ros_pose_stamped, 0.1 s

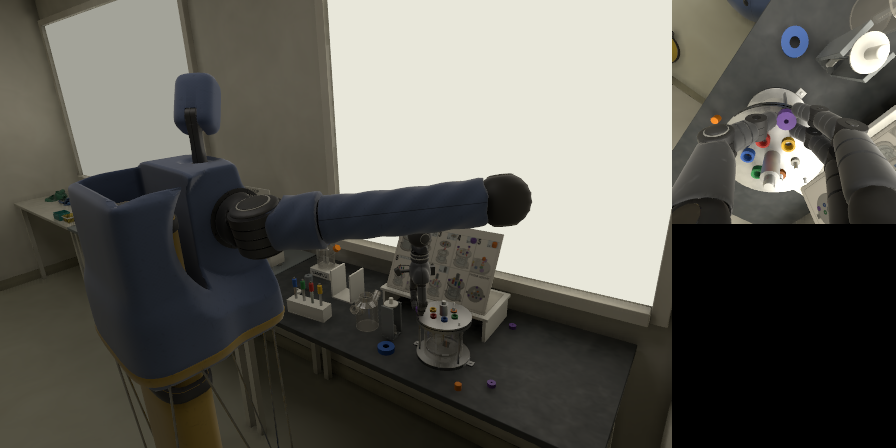R 617 -310 182, 0 0 -100, 70 71 0, 16, tips 0 -20 176, 15 19 178, -15 18 178. Base. Camera -448 -1109 954, 63 71 -33, 73 -68 -6
pose: {position: {x: 0.6172, y: -0.3098, z: 0.1824}, orientation: {x: 0.381, y: 0.925, z: 0.000, w: 0.002}}
gripper: {position: 0.0156}
thumb: {thumb_x: 0.0000, thumb_y: -0.0196, thumb_z: 0.1761}
index: {index_x: 0.0152, index_y: 0.0191, index_z: 0.1782}
middle: {middle_x: -0.0152, middle_y: 0.0180, middle_z: 0.1781}
base: {forward: 0.0000, left: 0.0000, turn_left: 0.000}

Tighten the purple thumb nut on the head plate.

pose: {position: {x: 0.6157, y: -0.3093, z: 0.1819}, orientation: {x: 0.561, y: 0.828, z: 0.000, w: 0.002}}
gripper: {position: 0.0005}
thumb: {thumb_x: 0.0000, thumb_y: -0.0114, thumb_z: 0.1731}
index: {index_x: 0.0152, index_y: 0.0101, index_z: 0.1755}
middle: {middle_x: -0.0152, middle_y: 0.0110, middle_z: 0.1758}
base: {forward: -0.0001, left: 0.0001, turn_left: 0.000}
